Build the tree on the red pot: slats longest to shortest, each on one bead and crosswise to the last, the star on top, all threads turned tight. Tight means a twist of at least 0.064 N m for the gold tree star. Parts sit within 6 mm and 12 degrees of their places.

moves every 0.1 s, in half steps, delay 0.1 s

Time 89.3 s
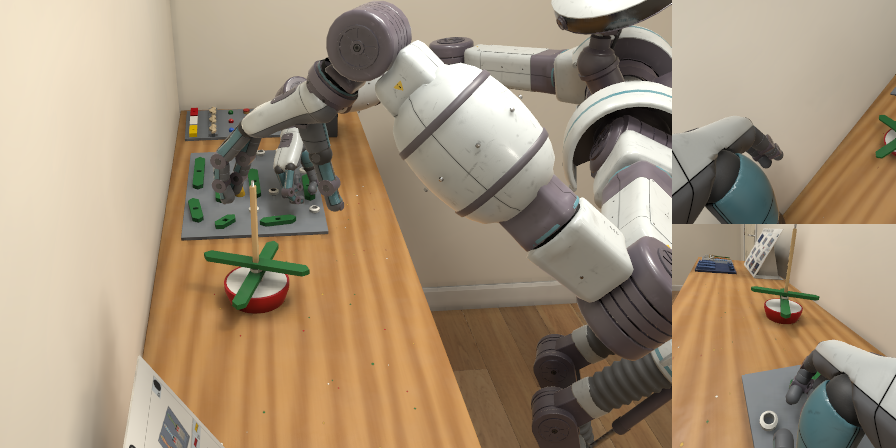C529 R487716669532593481451500413019t524531633i525586635m509554592e580659754 L485619488499600500597500475119t521514652i530370654m506370654e594634448

R511510488500502500500t500501500i500499500
R521522476499502503500t500504500i500496500
R522528478e511508507
R517524488t500504500i500496500
R509514495i500496500
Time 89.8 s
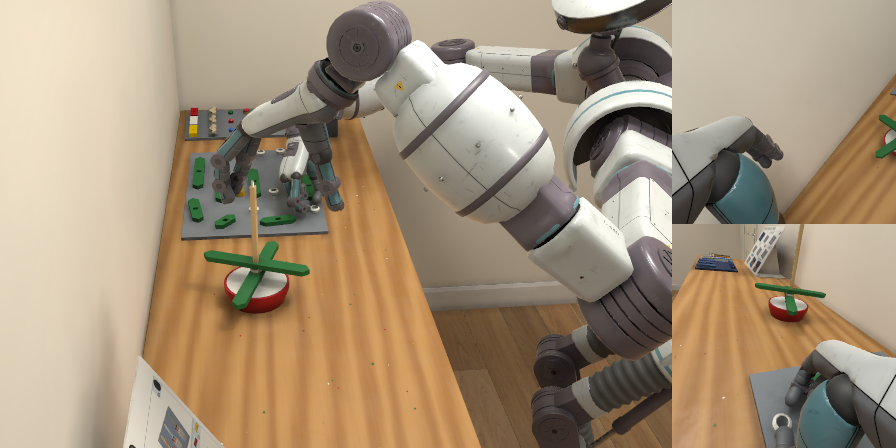C529 R491720665532593481450499413014t524534633i526582635m509554592e581660754 L486619488499600500597500475119t521514652i530370654m506370654e594634448

R504510499i500496500
Rt500502500i500496500
Rt500502500i500496500
Rt500503500i500496500
Rt500503500i500499500
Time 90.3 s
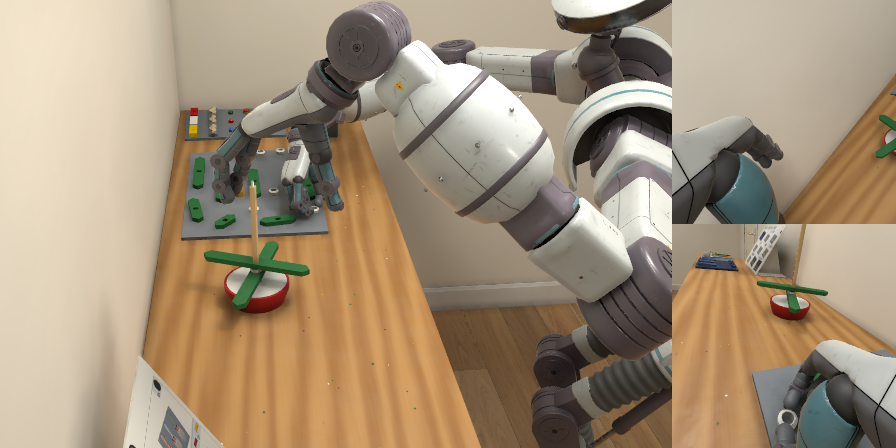C529 R491722665531593481450499413007t524537633i526577635m509554592e582661755 L486619488499600500597500475119t521514652i530370654m506370654e594634448

Rt500500499i500499499
R500496500t500501498i500497498m500500497
R499478498m500499496
R497456491t501503499i501496499
R487440467t501504499m500500496e479470488
R478434440m500500496e461468471
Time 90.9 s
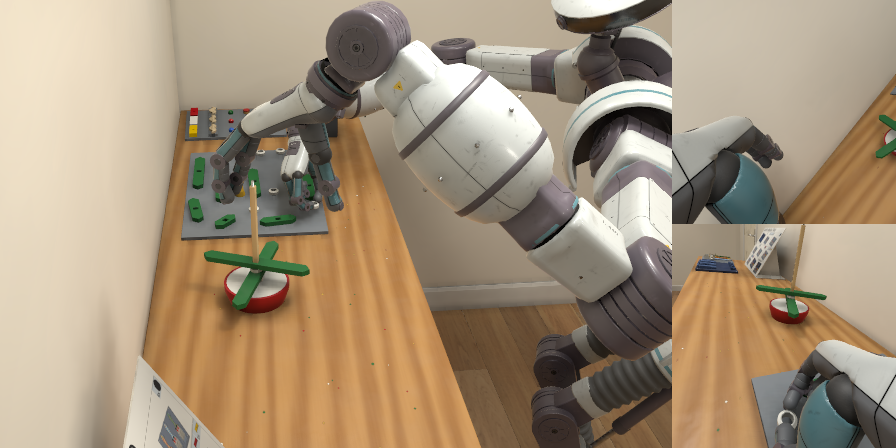C529 R491715664531593481450499414007t524537633i527576635m509553588e580658754 L485619488500600500597500475119t521514652i530370654m506370654e594634448

R472432425t500502500i500498500m500500496e454466463
R472434423i500498499m500501497e455466460
R470432424e453466455
R470432424t500503499i500497499e454466452
R474434422e453466448
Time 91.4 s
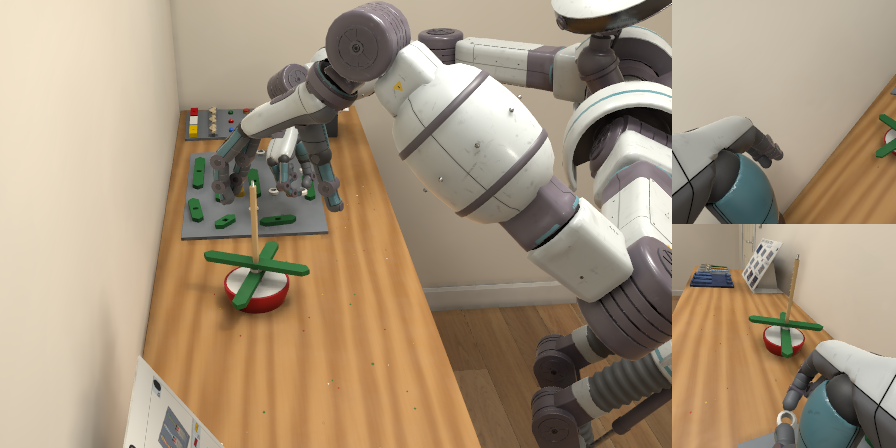C529 R483697644532593481450499413008t524537633i527576635m509555583e567648742 L485619488500600500597500475119t521514652i530370654m506370654e594633448

R472434423e457466447
R472432423e458464445
R472434423e456462439
R472436423e460464438
R472436423e460464433
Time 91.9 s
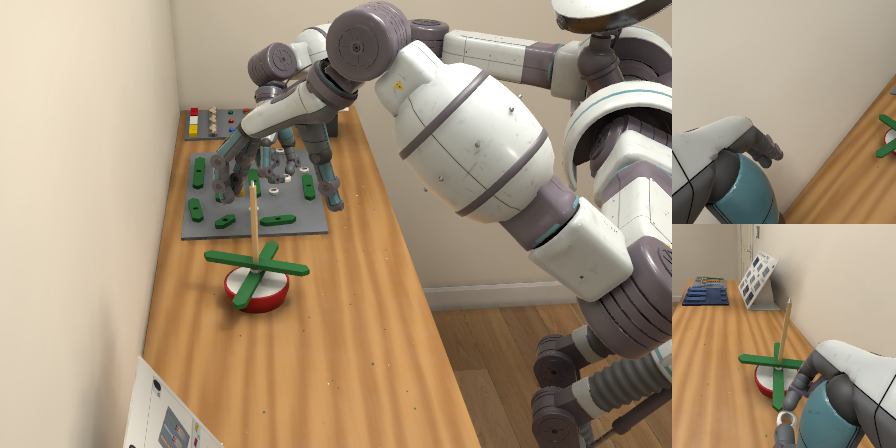C529 R476681625532593481450499413008t524537633i526576636m509555583e557641730 L485619488500600500597500475119t521514652i530370654m506370654e594633448

R471438421500500500500e463462428
R471440419
R469442415
R469450414
R468458412t501504499i501496498e470466407
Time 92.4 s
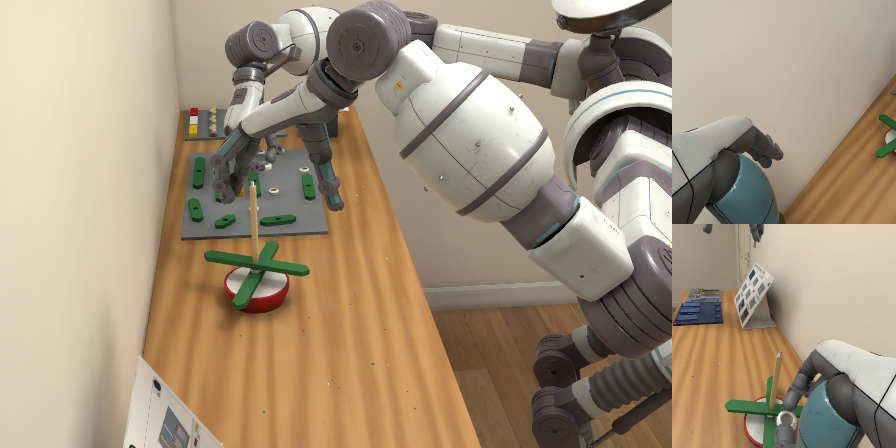C529 R468663601533592481450500413008t524537633i526576636m509555583e545630704 L486619488500600500597500475119t521514652i530370654m506370654e594633448

R469468414t501505499m500500498
R474482429i501495498m500501497
R480496448t500506498
R489502474t500505498m500501498
R497502492m500500498
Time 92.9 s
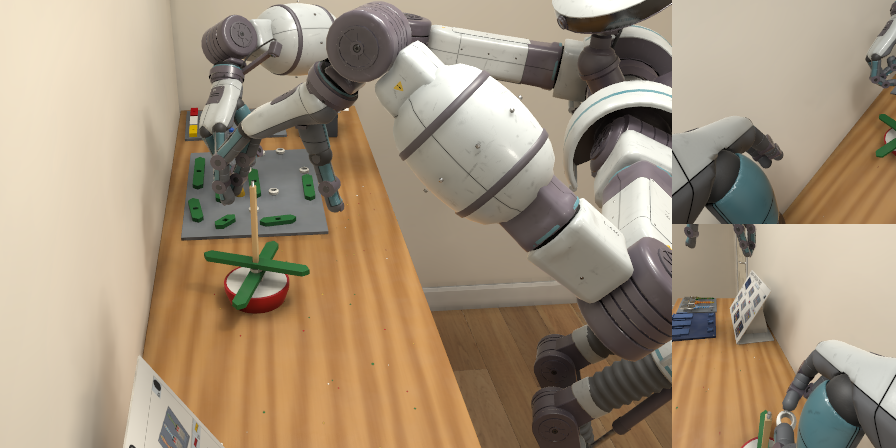C529 R461657583533592481450500413008t525537634i527576636m509555581e540627686 L486620488500600500597500475119t521514652i530370654m506370654e594633448

Rt500504498i500496498m500500499
Rt500503499i500497499m500499501
R501500497m500499503
R513504489
R526508483m500500503
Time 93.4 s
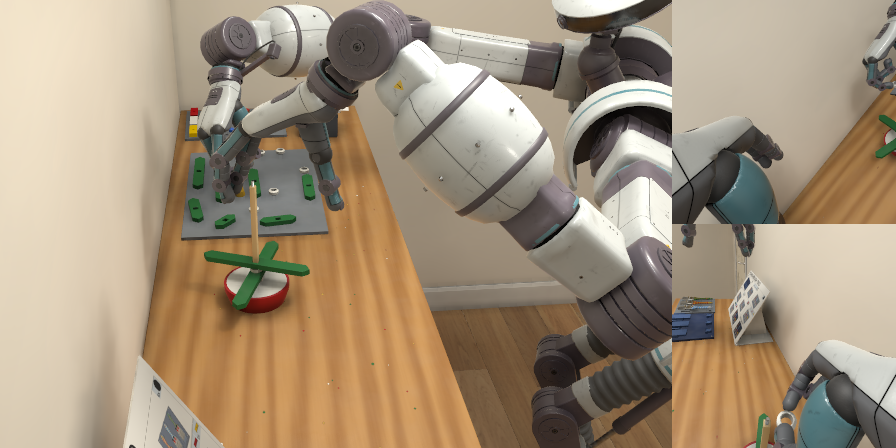C529 R461657582532593481450499413008t524537634i526576636m509555581e540627686 L486619488499600500597500475119t521514652i530370654m506370654e594634448

R527516487e501500516
R516520492
R508520497i501497498
R501520497
R500532500
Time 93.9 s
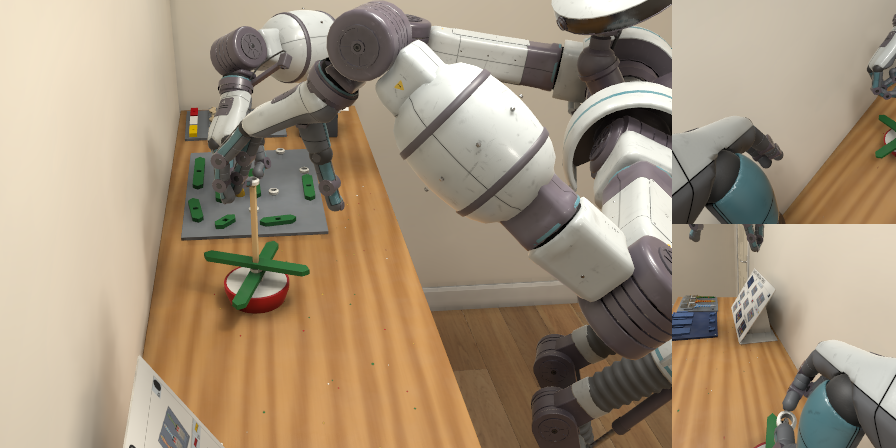C529 R466661579532593481450499413008t524537634i526576636m509555583e541628689 L486619488499600500597501475119t521514652i530370654m506370654e594633448

R500546500
R500566500e500534506
R500584500e500540506
R500592500e499546504
R500594500e498552501
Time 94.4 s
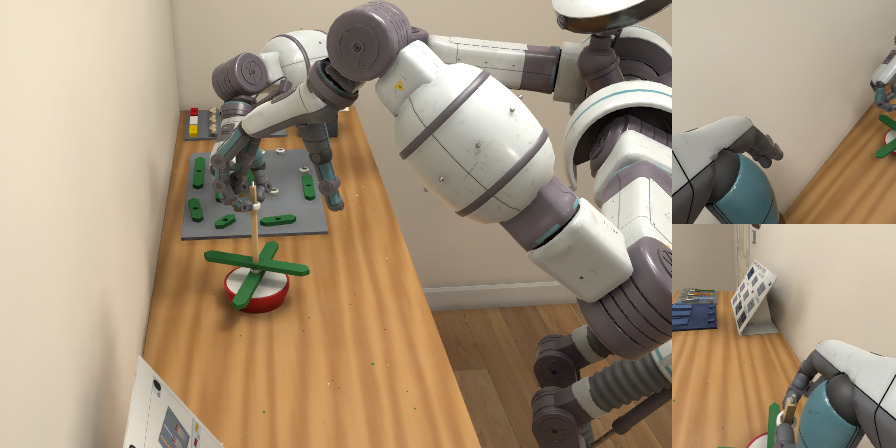C529 R465676579532593481450500413008t524537634i527576635m509555583e540636690 L486619488499600500597501475119t521514652i530370654m506370654e594634448

R501592502e501550504
R501586502500500500500e503548501
R500568500e501536497
R500546500t500504498
R500522500t501503498i500497499m500500499
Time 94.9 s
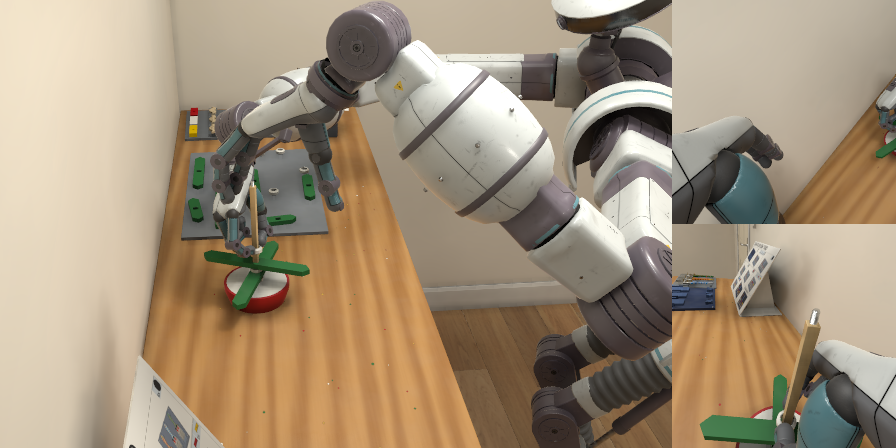C529 R465700579533592481450500413008t524537634i527576635m509555583e541649690 L485619488500600500597500475119t521514652i530370654m506370654e594633448

R502506499
Rm499500500
Rm500500501
Rt500503499
R500502500t500501500i500499500
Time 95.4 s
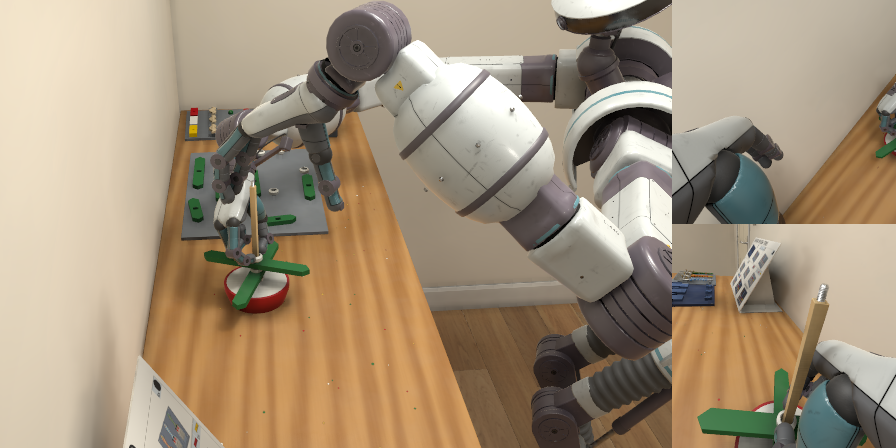C529 R466702579533593481450500413008t525537633i526576636m509555584e541650690 L485619488500600500597500475119t521514652i530370654m506370654e594633448

R500506500t499500500i500501500m500500499
Rt500499500
R498500501
R488492508t500498500i500501500
R470480518t500498500i499502500
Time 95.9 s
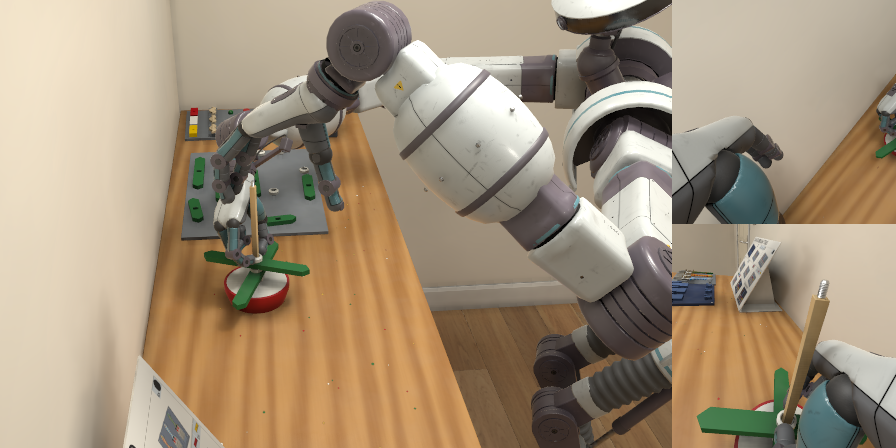C529 R465702580533593481450500413009t524536633i526577636m509555583e541650690 L486619488499600500597500475119t521514652i530370654m506370654e594633448

R460478543500504500500t500495500i499507500m500499504
R458482569500510500500t500494501i499508500m500500507
R462488593498516501500t500496500m500500507e516492560
R470494605498520501500m500500506e523488579
R476498610499522503500e524492585
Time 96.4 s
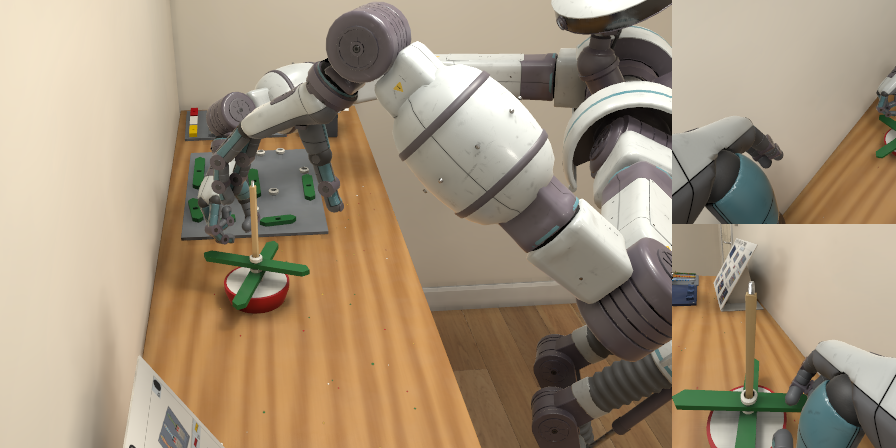C529 R455698596531593477443499418019t524531633i525585636m509554590e542649695 L485619488499600500597501475119t521514652i530370654m506370654e594634448

R480498608499522503500e528498583
R479496606498520501500e529498574
R477498607498520501500e529496568
R477500607499522503500m500500501
R477498607499522503500
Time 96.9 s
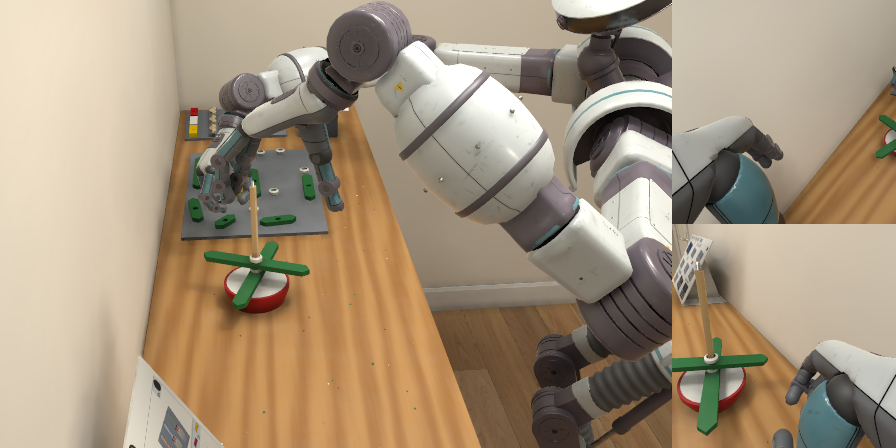C529 R448697628523593470426496433019t524531633i525585636m509554592e551647720 L485619488499600500597501475119t521514652i530370654m506370654e594634448

R479498606498520501500e532498557
R479498606499520503500e531494553
R477500607499522503500e532496550
R476500605499522503500e530498545
R478504604501522502500e529500541
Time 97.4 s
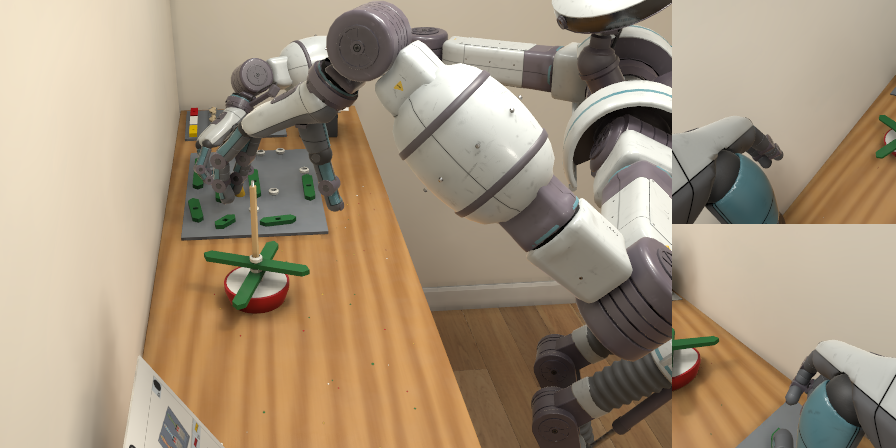C529 R442697656515592465414494449019t524531633i525585636m509554593e560647734 L486619488499600500597501475119t521514652i530370654m506370654e594634448

R479506606501522502500e528500539
R479510606499522503500e527506535
R478514604499522503500e525506531
R478522604501524502500e524506528
R480530602501524502500e525512525
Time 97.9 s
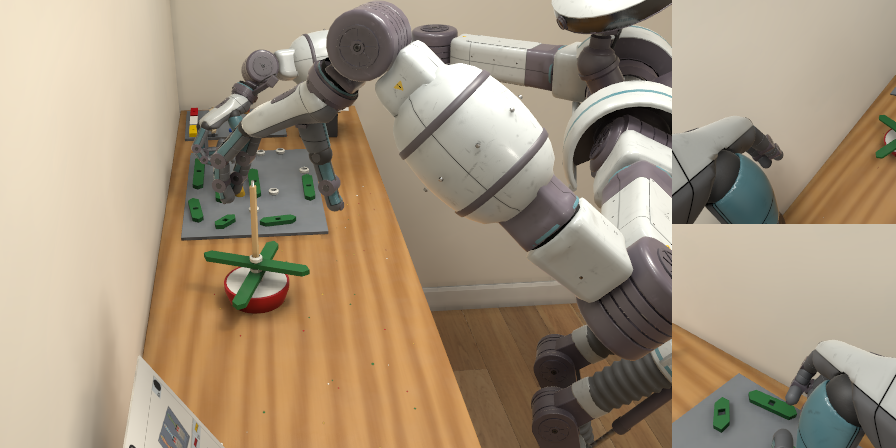C529 R437699682506592462406492466019t524531633i525585636m509554593e566648741 L486619488499600500597501475119t521514652i530370654m506370654e594634448

R481542593499524504500e520514523
R484558584501524504500
R488560565501520502500
R493554541501514502500
R496538518501508502500
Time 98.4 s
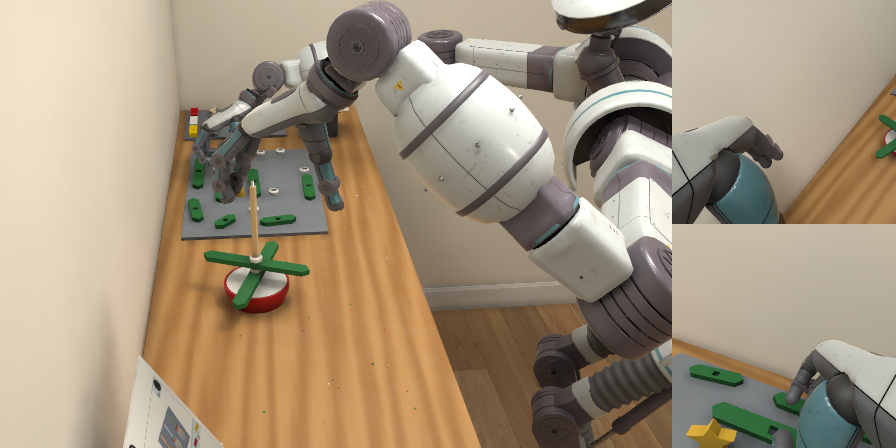C529 R432714705497592461401491486019t524531633i525585636m509554593e571654746 L486619488499600500597500475119t521514652i530370654m506370654e594634448

R497514505
R500502500
hold
Ri500499500
R499508490t500504500i501496500
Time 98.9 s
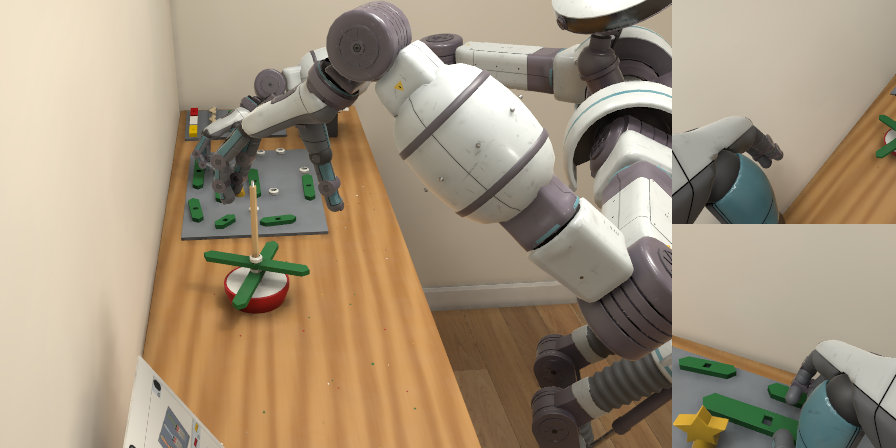C529 R432715705495592461401490487019t524531633i525585636m509554593e571655746 L486619488499600500597500475119t521514652i530370654m506370654e594634448

R495520474501502502500t500505500i501495500
R497528467i501495500
R501526472501502502500i500495500
R501518485t500502500i500495500
R502510493t500502500i501495500
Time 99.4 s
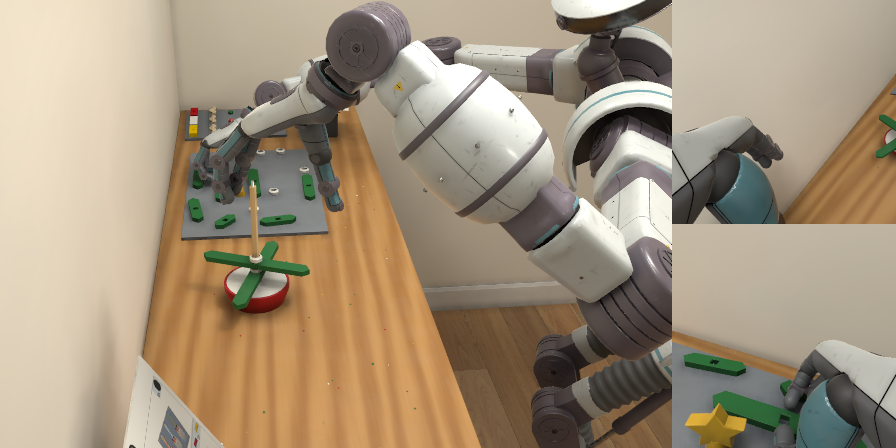C529 R431721699494592462401489489010t524535633i526578636m509554593e571657745 L485619488500600500597500475119t521514652i530370654m506370654e594634448

Rt500498500i500499500
Rt500501499i500497498m500500498
R500504500t501504498i501494497m500499496
hold
Rt500506498i501493498m500500496
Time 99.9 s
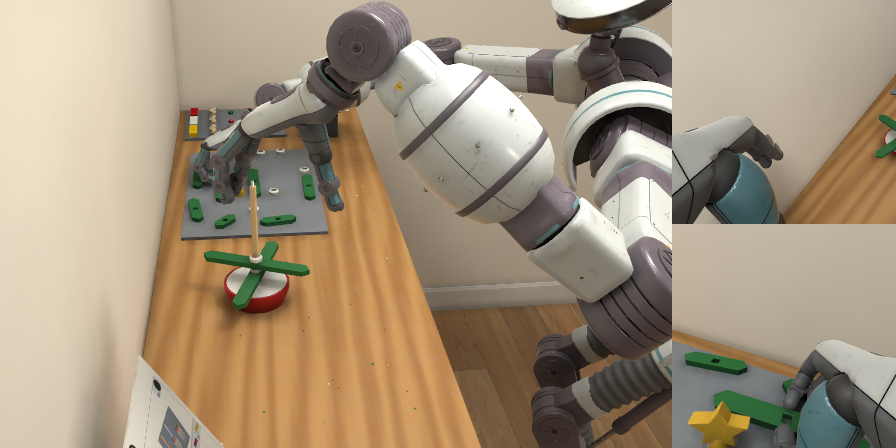C529 R431721699494592462401489489009t525535633i526577635m509554590e571658745 L486619488500600500597500475119t521514652i530370654m506370654e594634448

Rt500507498m500500496
Ri501492497m500500496
Rm500500496
hold
Rt501508497m500500496
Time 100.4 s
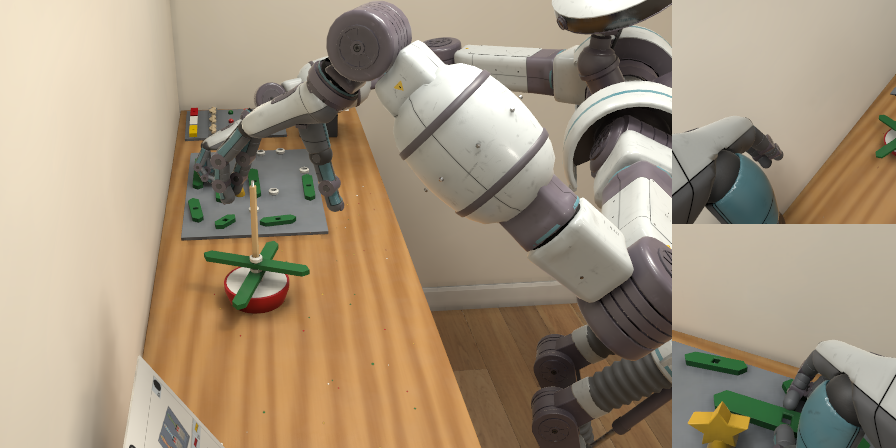C529 R431721699494592462401489489009t524536633i526576635m509554584e571658745 L486619488499600500597500475119t521514652i530370654m506370654e594634448

R499488498e501486502
R501462497m500501497e503472508
R502430489500502500500e506454513
R507408478500504500500e505438515
R508394468501506497500m500501498
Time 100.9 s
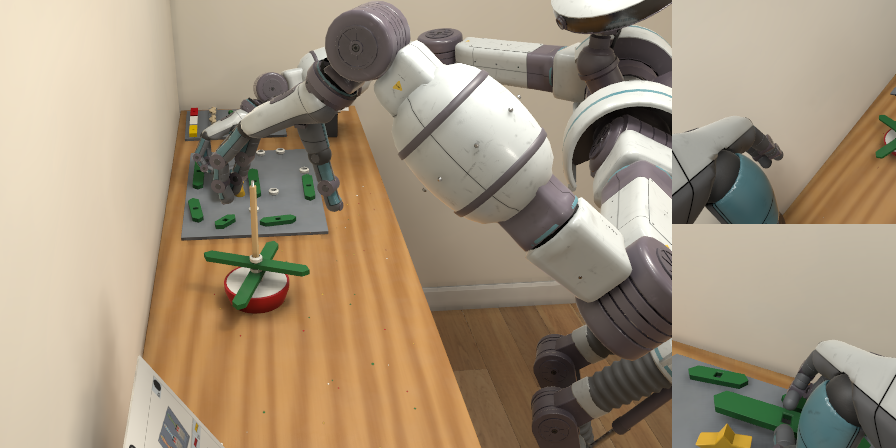C529 R432708696493592462401488490009t524536633i526576635m509555580e572648748 L485619488500600500597500475119t521514652i530370654m506370654e594634448

R511392465501506496500
R512394460501506496500e503428503
R511398458501508497500e502426499
R513400451499508498500e501430496
R515404444499506496500e499432490
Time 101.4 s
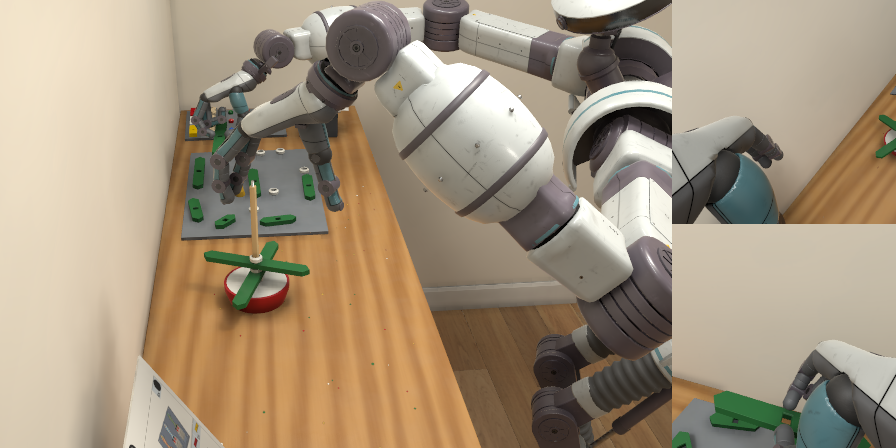C529 R435683687493593463400491497010t524536633i526576635m509555578e572633749 L485619488500600500597500475119t521514652i530370654m506370654e594633448

R518412435501506496500
R521418425501508497500
R523426418501508497500
R525438411501508496500e490444472
R527452404499506496500e487446467
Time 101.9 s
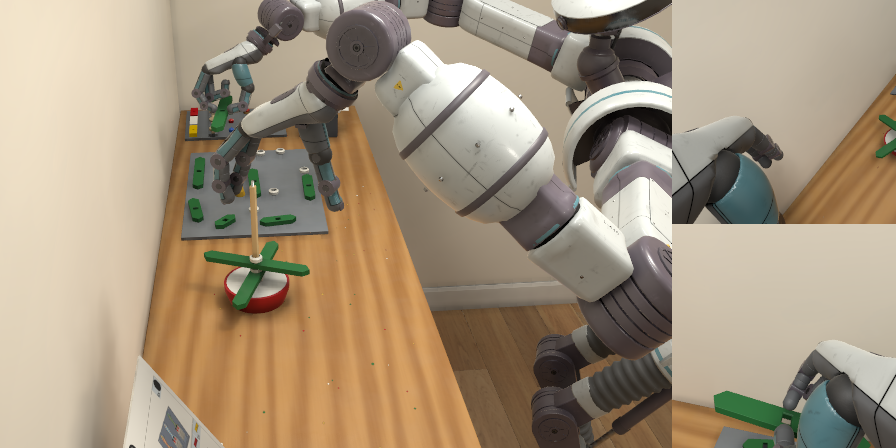C529 R441660665493593463400494504010t524536633i526576635m509555578e571613743 L486619488500600500597500475119t521514652i530370654m506370654e594633448

R527462400499506498500e485448463
R530474395501506497500e482458460
R531484392501506497500e478462455
R531494392499506496500e477464451
R531500392499506496500
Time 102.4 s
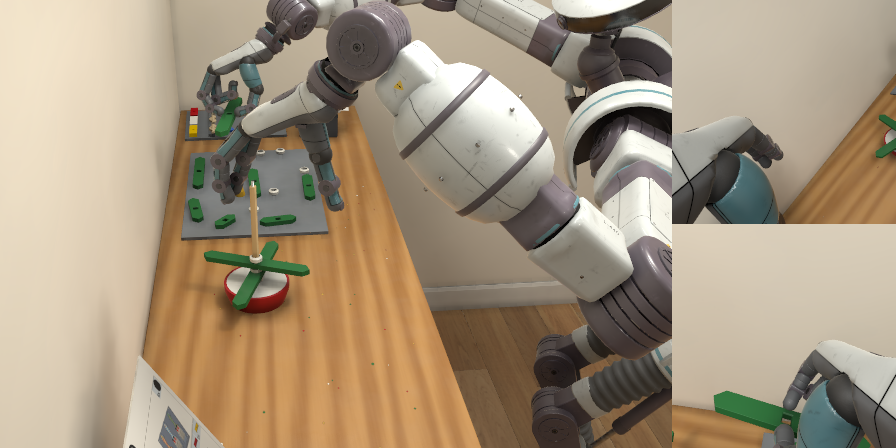C529 R448653639493593463401496510010t524536633i526576635m509555578e567603734 L486619488500600500597500475119t521514652i530370654m506370654e594633448

R531506392501504497500
R529506393500504500500e474476441
R529508393499506498500e474476437
R531508392499506498500e473480433
R531508392499504498500e472484429
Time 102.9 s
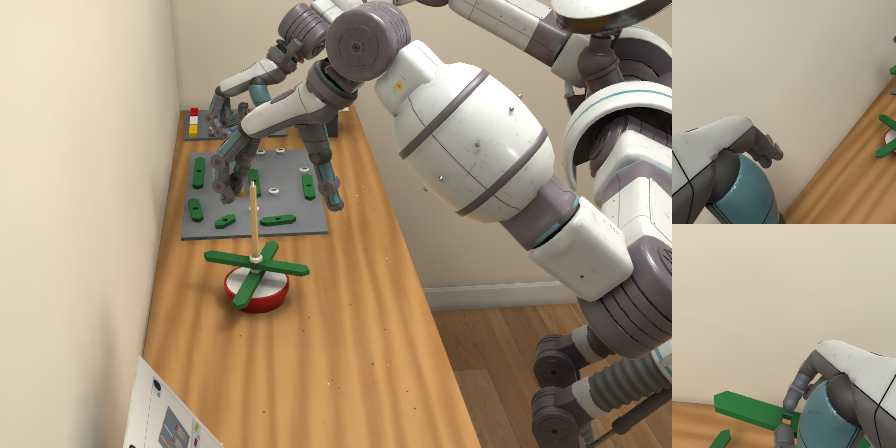C529 R457655607493593463401498515010t524536633i526576636m509555578e558595715 L486619488500600500597500475119t521514652i530370654m506370654e594633448

R530508397501504497500e474486429
R526508409499504498500e478488434
R521506430500504500500
R513504458500502500500
R507500483
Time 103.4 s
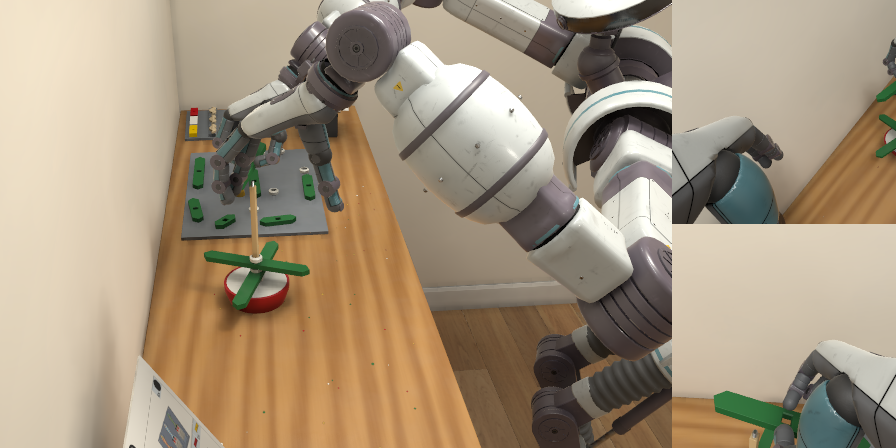C529 R464657586493593464402500519010t524536633i526576636m509555578e553593700 L486619488500600500597500475119t521514652i530370654m506370654e594633448

hold
hold
R499500498
R506502485502504506500
R511504471501506510500
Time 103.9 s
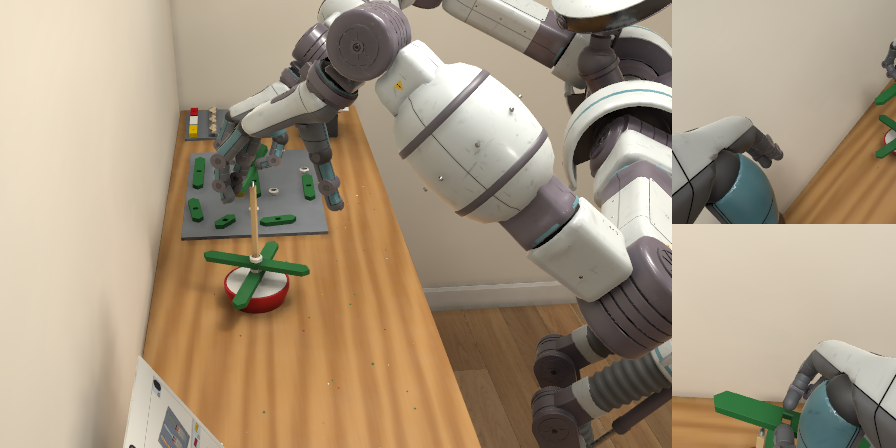C529 R464657586492593463402499519010t524536633i526576636m509555578e553593700 L485619488500600500597500475119t521514652i530370654m506370654e594634448

R514510468502506512500
R510516473503506509500
R504518488e496498482
R501520496e497502492
R500524500e497506497
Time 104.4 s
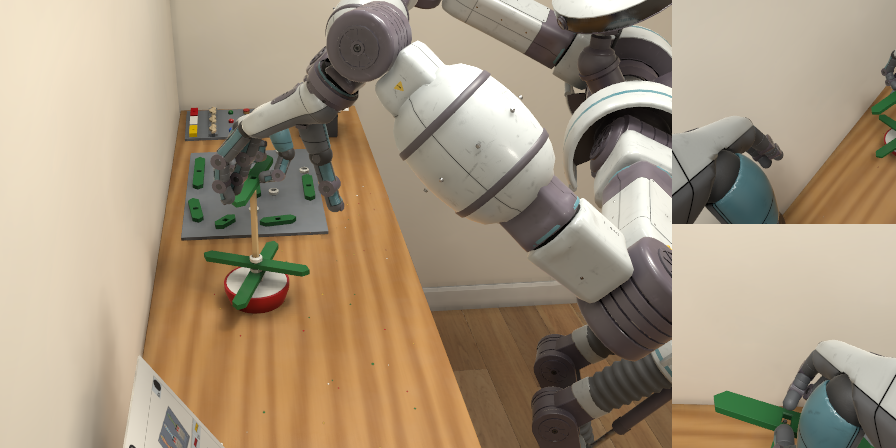C529 R466661579484593466403492524010t524536633i526576636m509555578e552591694 L485619488500600500597500475119t521514652i530370654m506370654e594634448

R501534502e493514498
R501556502e489524499
R500578500e484536497
R500590500e480550498
R501594502e480554496
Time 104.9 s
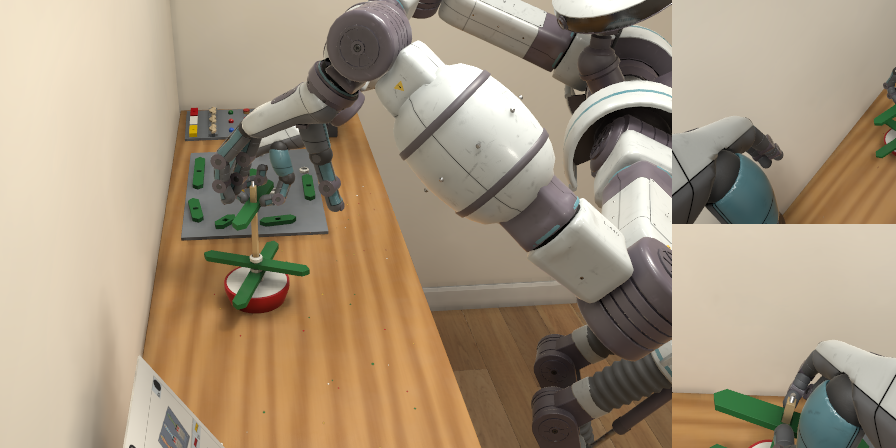C529 R466675579484593466403492523010t525536633i526576636m509555578e549596693 L486619488499600500597500475119t521514652i530370654m506370654e594634448

R503594501e482552496
R503586501e483550493
R502568499e489538498
R503550501e491532499
R503526501e496516499
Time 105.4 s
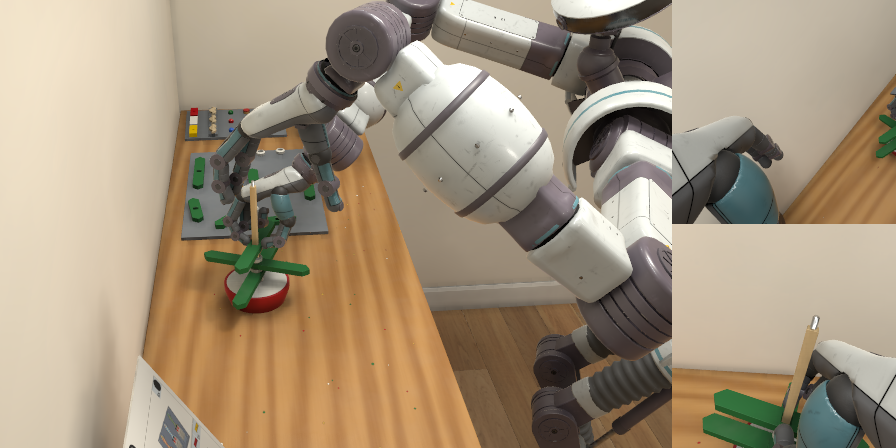C529 R466697579484593466403492523010t525536633i526577636m509555578e544611691 L485619488500600500597500475119t521514652i530370654m506370654e594634448

hold
hold
hold
R501502502t500506498i501494498
R501504502t500502499i500498499
Rt500499500i500501500
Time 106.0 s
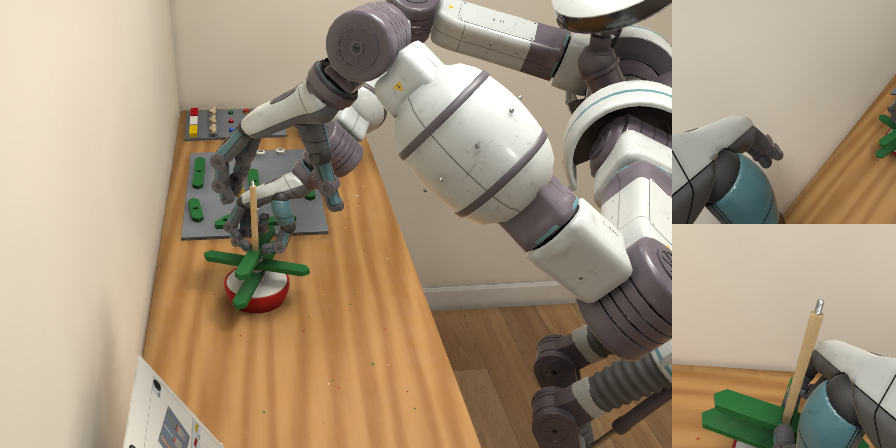C529 R466698579484593466403492524010t525536633i526577636m509555578e544611691 L485619488500600500597500475119t521514652i530370654m506370654e594634448

R502498506
R506486523t500498500i500501500
R507480546500498500500t500498500i500502500e517480543
R502484573500486500500t500496500i499506500m500499505e528480575
R492494596499474498500t500495500i499508499m500500507e534490594
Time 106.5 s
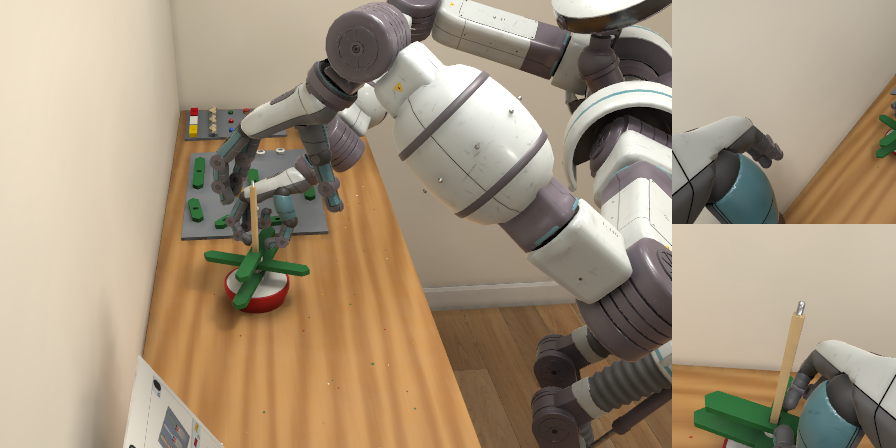C529 R467697584484593466403492523012t525534633i526578636m509555578e546609696 L485620488499600500597500475119t521514652i530370654m506370654e594634448

R483506607499468496500m500501509e538500601
R479516606498464494500t500499500m500500508e538500588
R478520598498462494500m500499506e536492570
R480516589499464496500m500499505e529486547
R483514580499470496500
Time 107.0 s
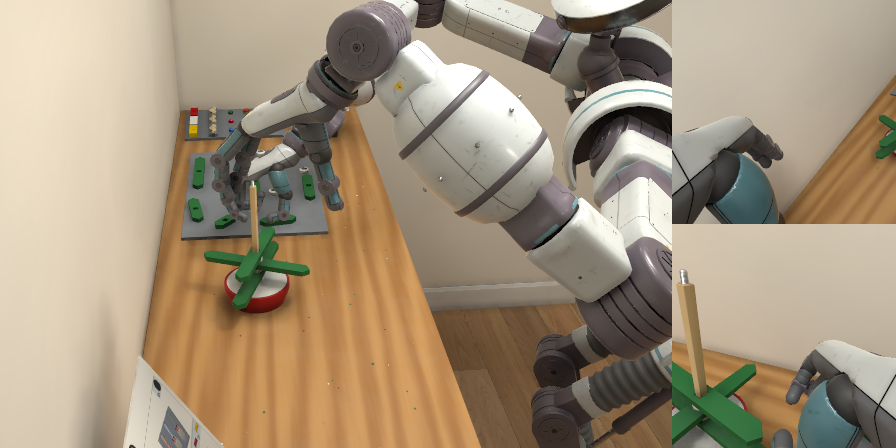C529 R463699613498593463401495491019t525531633i525586635m509554591e557607721 L485619488499600500597501475119t521514652i530370654m506370654e594634448

R483512573499474498500
R483514567499476498500e514564554
R483518567499474498500e517610570
R483522575501472496500e520626565
R482524584501470496500e519618549
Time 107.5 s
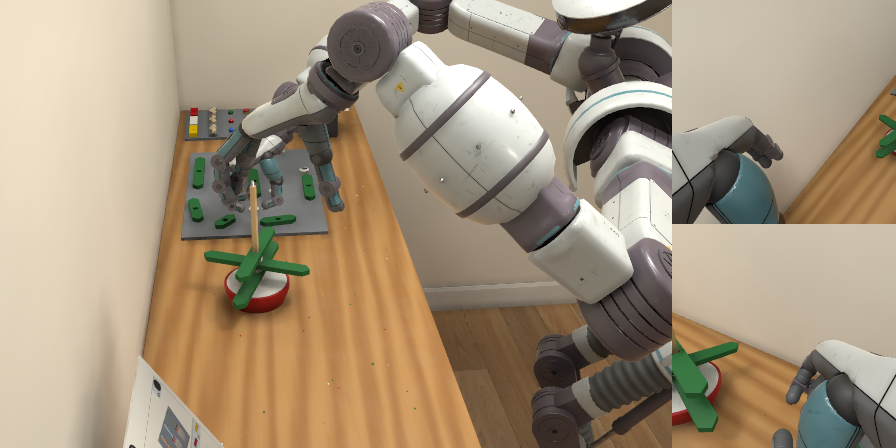C529 R460702630508593464405496469019t525531633i525586635m509554593e561619732 L486619488499600500597501475119t521514652i530370654m506370654e594634448

R482524591499466498500e515612533
R482532597499464498500
R477534601499464498500
R478538598501464497500
R483534580501470497500
